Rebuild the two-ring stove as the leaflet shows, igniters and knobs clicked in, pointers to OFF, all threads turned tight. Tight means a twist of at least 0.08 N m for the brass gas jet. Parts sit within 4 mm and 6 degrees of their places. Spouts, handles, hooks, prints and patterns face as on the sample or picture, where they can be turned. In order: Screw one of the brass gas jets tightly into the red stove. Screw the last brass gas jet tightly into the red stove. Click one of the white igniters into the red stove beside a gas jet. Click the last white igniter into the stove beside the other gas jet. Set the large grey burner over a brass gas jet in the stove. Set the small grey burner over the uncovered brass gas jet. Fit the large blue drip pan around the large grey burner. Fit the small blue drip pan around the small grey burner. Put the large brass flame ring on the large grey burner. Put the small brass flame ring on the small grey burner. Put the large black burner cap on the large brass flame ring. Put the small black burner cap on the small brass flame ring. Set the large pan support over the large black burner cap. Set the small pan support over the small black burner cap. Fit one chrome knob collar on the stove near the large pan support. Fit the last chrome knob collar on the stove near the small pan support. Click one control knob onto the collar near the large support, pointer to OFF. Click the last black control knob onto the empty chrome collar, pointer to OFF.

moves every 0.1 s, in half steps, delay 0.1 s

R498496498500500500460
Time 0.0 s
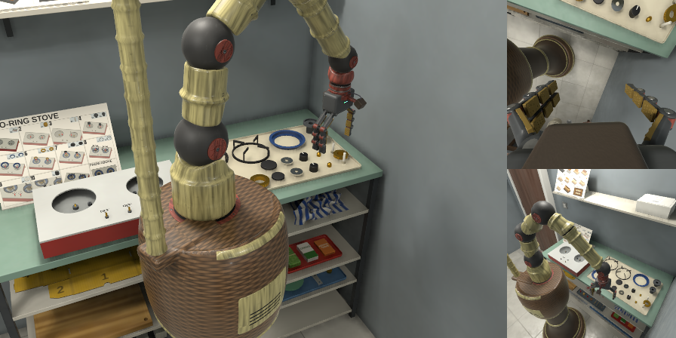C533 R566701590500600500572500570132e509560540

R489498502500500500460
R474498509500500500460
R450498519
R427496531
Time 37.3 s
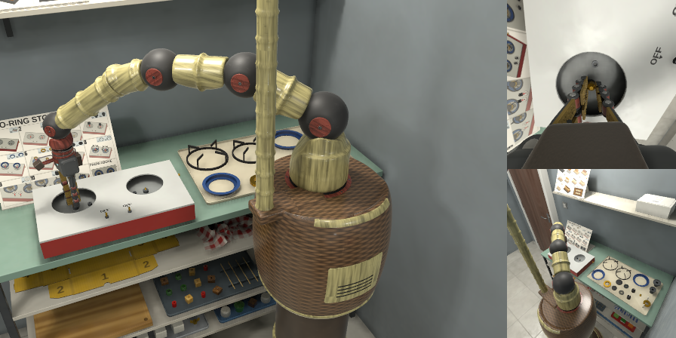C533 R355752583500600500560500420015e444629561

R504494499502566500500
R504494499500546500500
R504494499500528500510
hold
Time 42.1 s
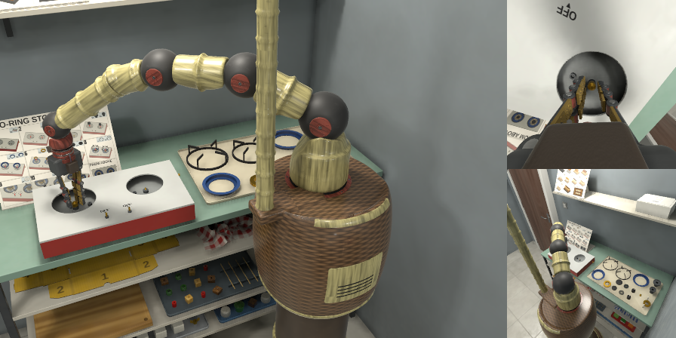C533 R355752583500600500435499424026e444629561

hold
hold
hold
hold
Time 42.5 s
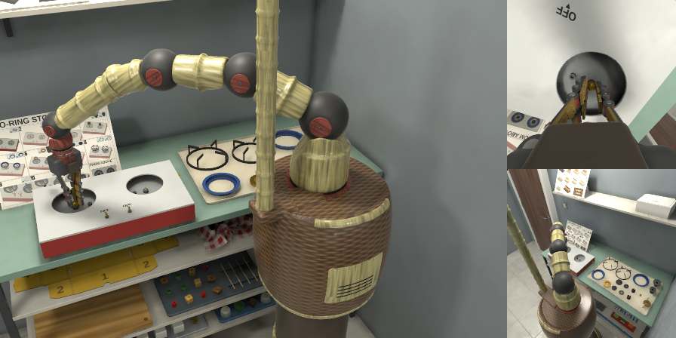C533 R355752583500600500435500424016e444629561

hold
hold
R504496501502504500500
R504496501502524500500
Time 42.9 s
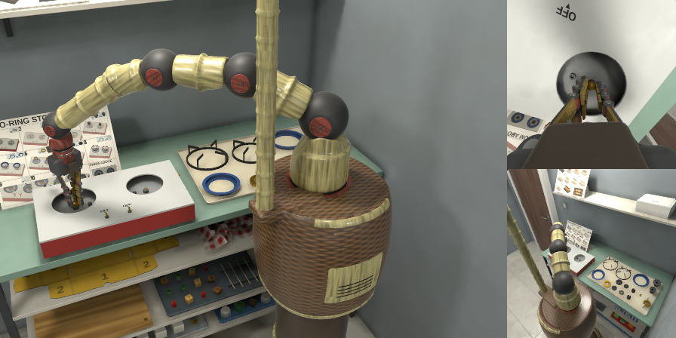C533 R355752583500600500435499424016e444629561

R504496501502550500500
R504496501500578500500
R504496501500598500500
R506496501502610498500
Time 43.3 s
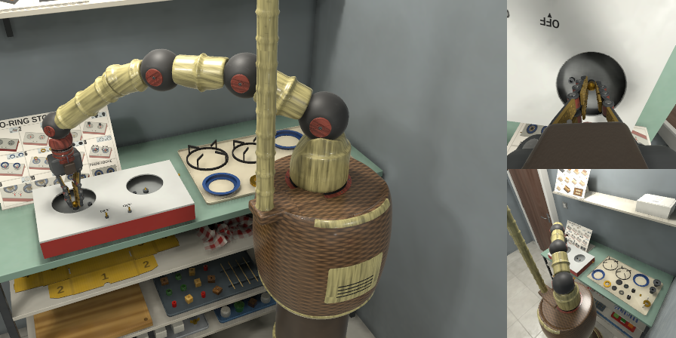C533 R354752583500600500415499447016e444629561

R506496501502612498500
R506496501502612498500
R506496501502612500500
R506496501502612500500
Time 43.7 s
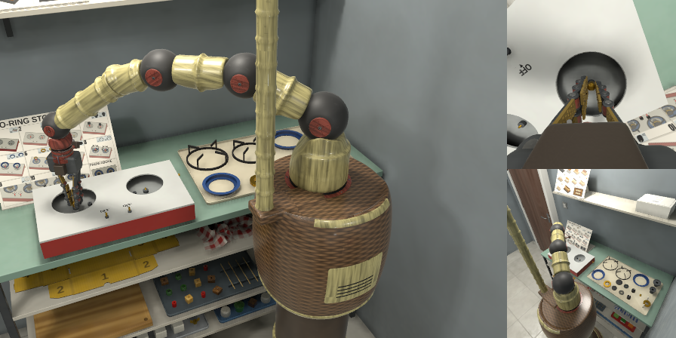C533 R354752583500600500400500510015e444629561

R506496501500612498500
R508496501500614498500
R508496501502614498500
R508496499502612498500
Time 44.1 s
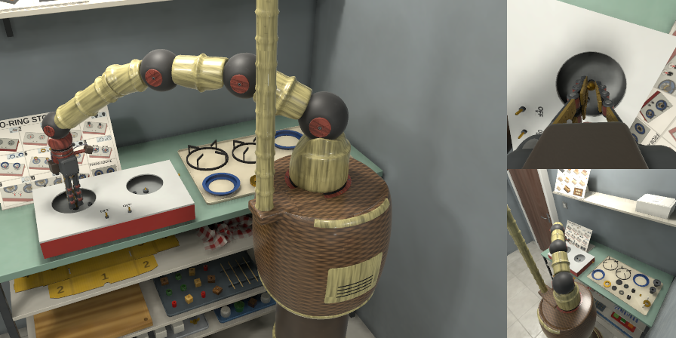C533 R354752583500600500443500583015e444630561

R508496499500612498500
R508496499500612500500
R508496499502612500500
R508496499502612498500
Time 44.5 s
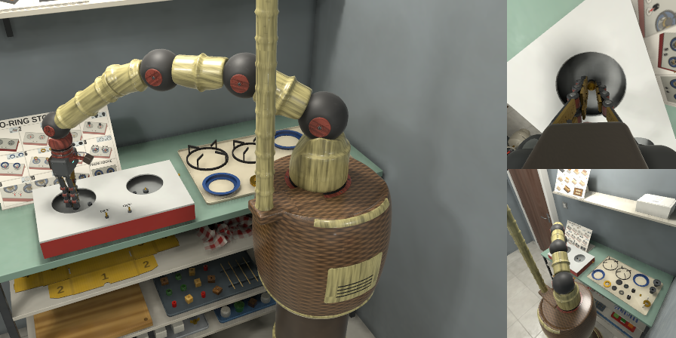C533 R354752584500600500517500599015e444629561

R508496499500612498500
R508496499500614500500
R508496497500614500500
R506496497500612498500
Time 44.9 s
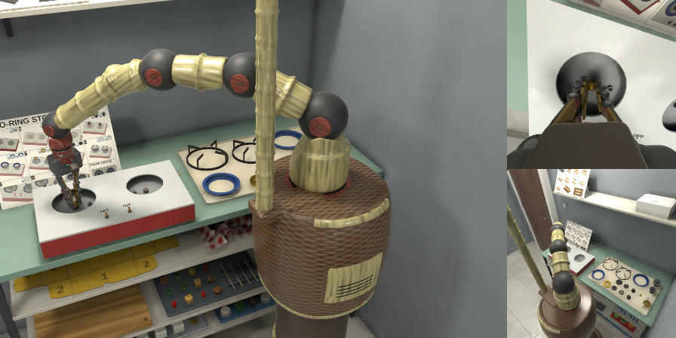C533 R354752584500600500575500566015e444629561

R506496497500612498500
R506496497500612500500
R506496497500612500500
R506496497500612500500
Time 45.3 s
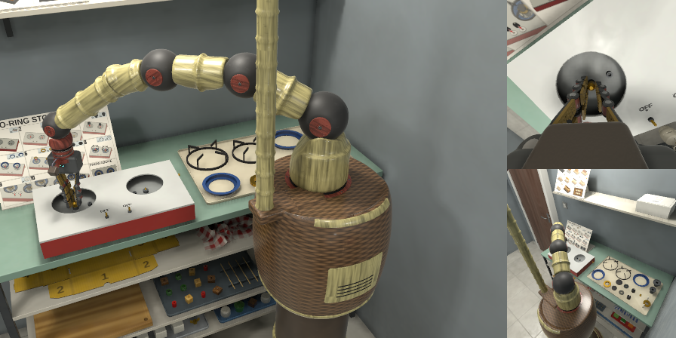C533 R355752584500600500599500485015e444629561

R506496497500612498500
R504496497500610498500
R504496499502608500500
R504496499502596500500
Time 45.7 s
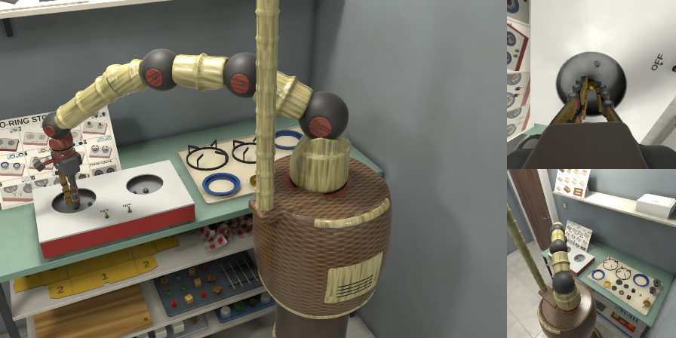C533 R355752583500600500560500420015e444630561

R504496499500578500500
R504496499500556500500
R504496499500536500510
R504496499500518500500
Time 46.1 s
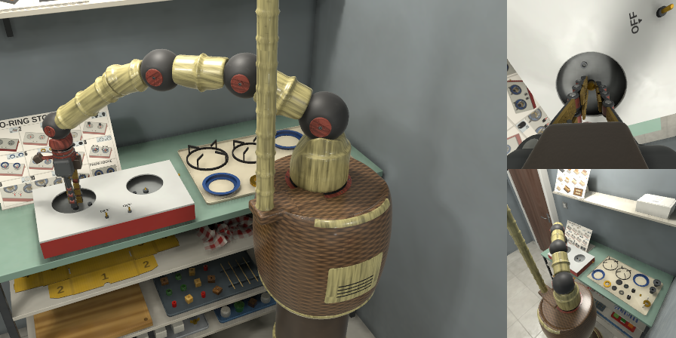C533 R355752583500600500508500400015e444630561

hold
R504496499500502500500
hold
hold
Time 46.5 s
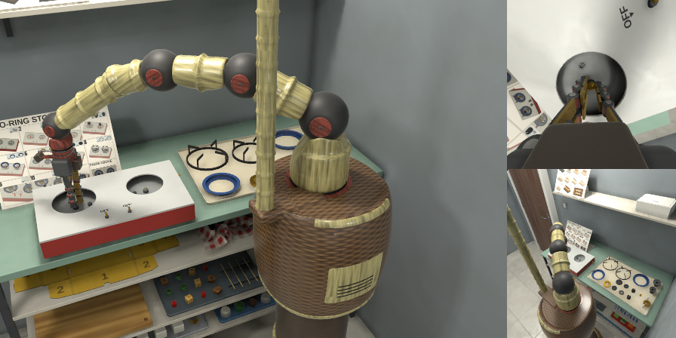C533 R355752583500600500499500400017e444630561

hold
hold
R504494497500496500500
R504496499500476500500
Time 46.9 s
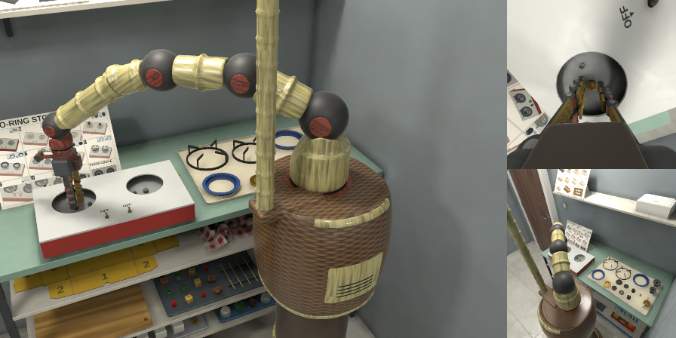C533 R355752583500600500499500400026e444630561

R504496499500450500500
R504496499500422500500
R504494497500402502500
R504494497500392502500
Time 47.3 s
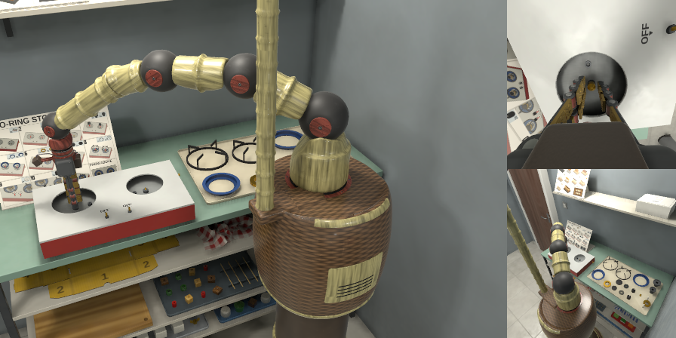C533 R355752584500600500538500408026e444630561

R504494499500390500500
R504496499500390500500
R504498499498388500500
R504496499498388500500
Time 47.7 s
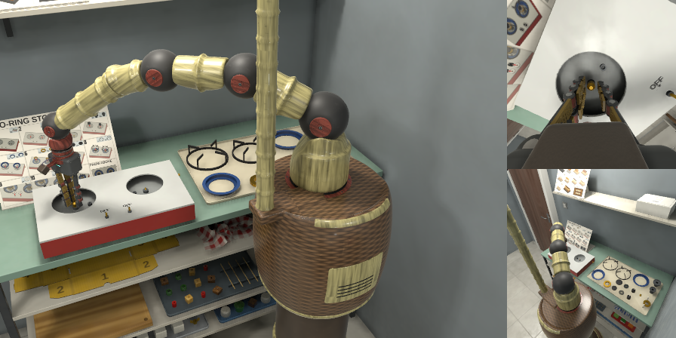C533 R355752583500600500592500460026e444630560

R504494499500388500500
R504494499500390500500
R504496497500390500500
R504496499498390500500
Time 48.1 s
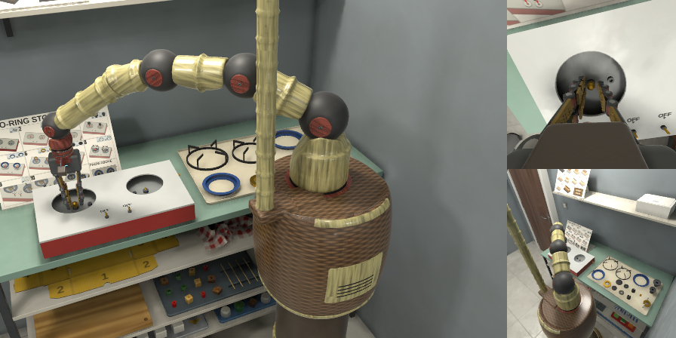C533 R355752583500600500594500535026e444630560

R504496499498388502500
R504494499500388502500
R504496499500390500500
R504494497500390500500
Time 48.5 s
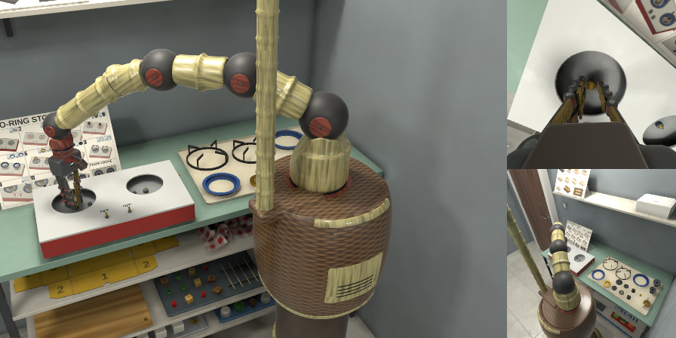C533 R355752584500600500542500591026e444629561

R504496499500390500500
R504494499500388502500
R504496499500388500500
R504496497500388500500
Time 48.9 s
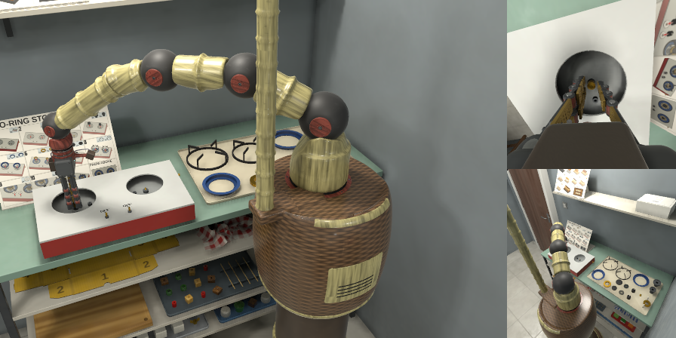C533 R355752584500600500476500597026e444630561

R504496497500390500500
R504496497498390500500
R504496499498390500500
R504496499500388502500
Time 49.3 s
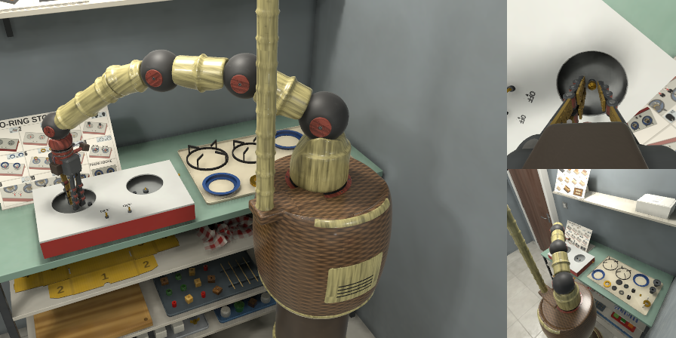C533 R355752583501600500410501545026e444630560

R504494499500388502500
R504494497500390500500
R504496499500392500500
R504496499500404500500
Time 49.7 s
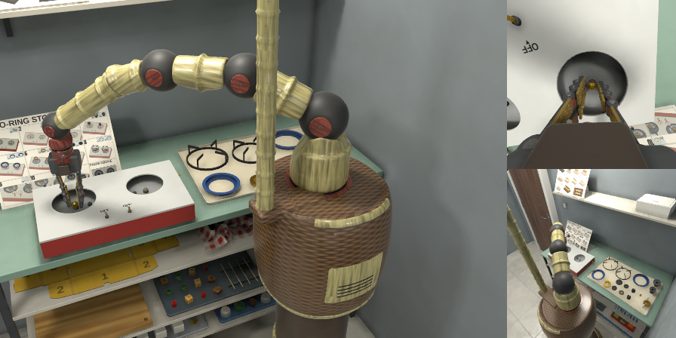C533 R355752583500600500405500470026e444630560

R504494499498422500500
R504494499498444500500
R504496499500464502500
R504496497500482502500
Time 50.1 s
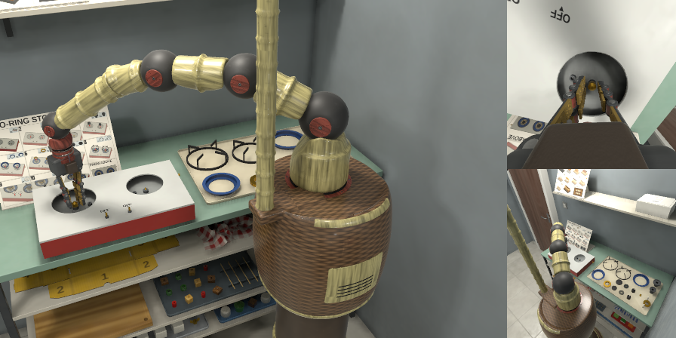C533 R355752584500600500431500427026e444630561

hold
hold
R504496499500500500500
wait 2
R504496499500500500483
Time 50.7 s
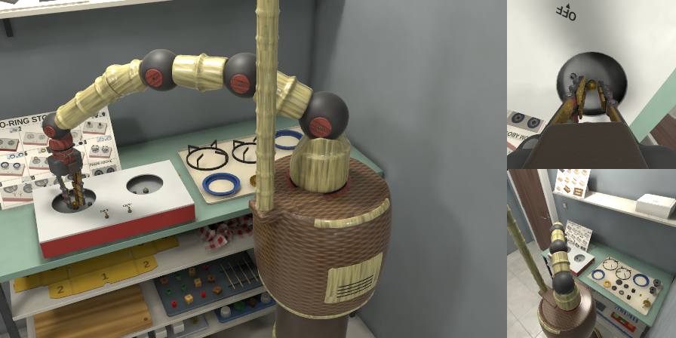C533 R355752583500600500435500424026e444630561

hold
hold
hold
hold
R504494499
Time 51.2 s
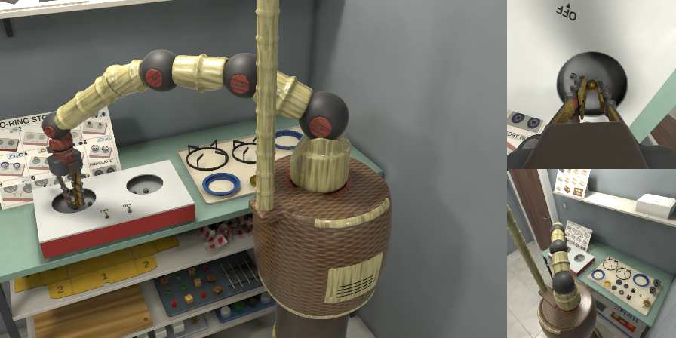C533 R355753583500600500435500424018e444630561

hold
hold
hold
hold
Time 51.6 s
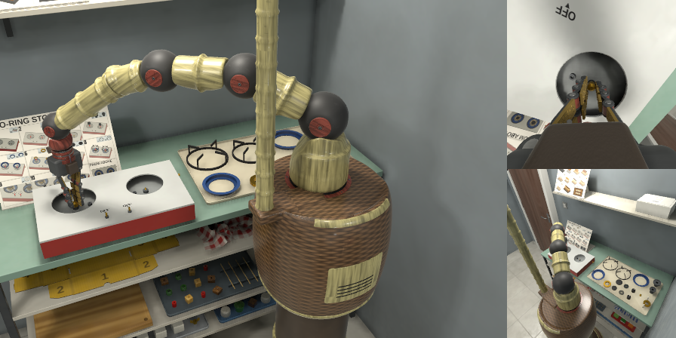C533 R355753583500600500435500424016e444630561

R504494499500514500500
R504494499500536500500
R504494501502564500500
R504494501502588500500
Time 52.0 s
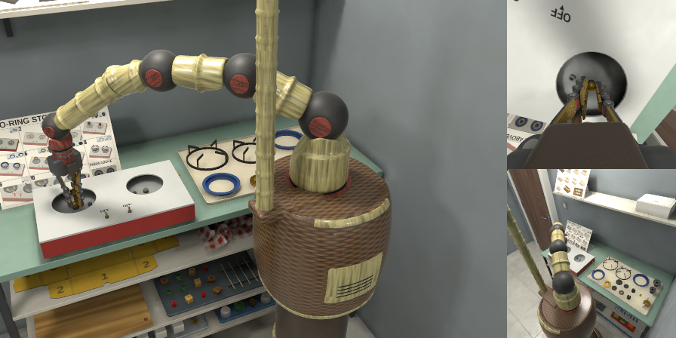C533 R355753583500600500427500431016e444630561

R504494501502604500500
R506494501502610500500
R506494501502612500500
R506494501502612500500
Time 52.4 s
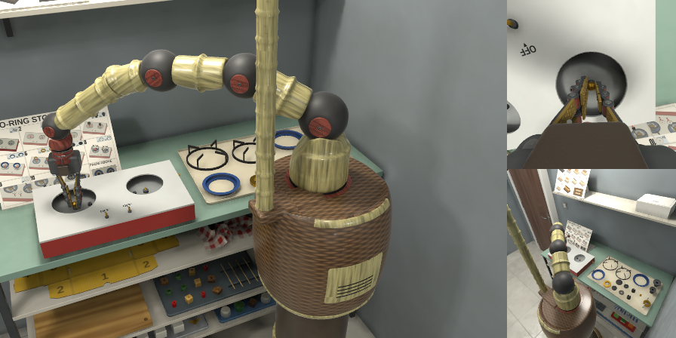C533 R354753583500600500402500482016e444630561

R506494501500612498500
R506494501500612498500
R506494501502612498500
R508494501502612498500
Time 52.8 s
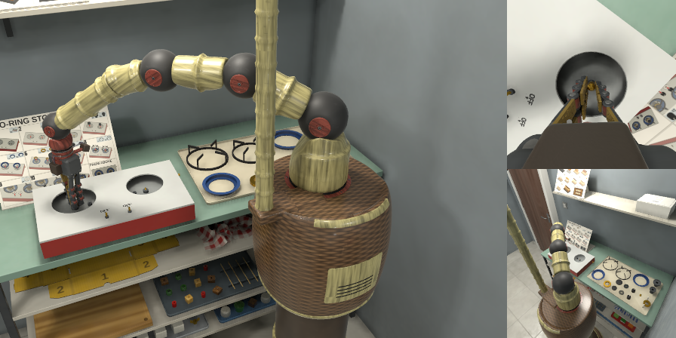C533 R354753583500600499417500556016e444630561

R508494501502612498500
R508494501500612500500
R508494499500610498500
R508494499500610498500
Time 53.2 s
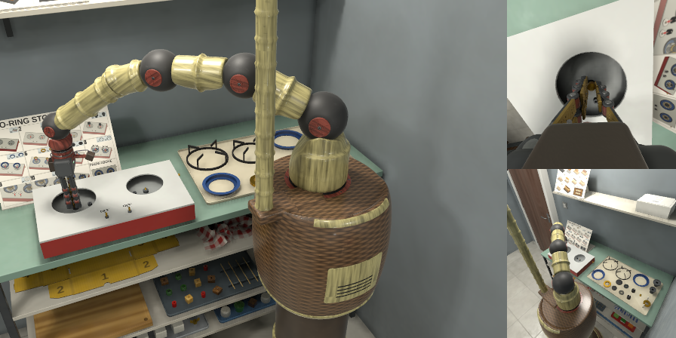C533 R354753583499600500489500599016e444629561

R508494499502612498500
R508494499502612498500
R508494499500612498500
R508494499500612500500
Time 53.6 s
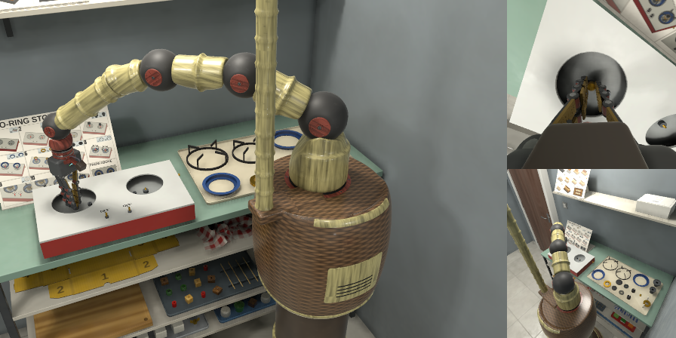C533 R354753584499600500554500584016e444629561

R508494497500612500500
R506494497500612498500
R506494497500612498500
R506494497500612498500
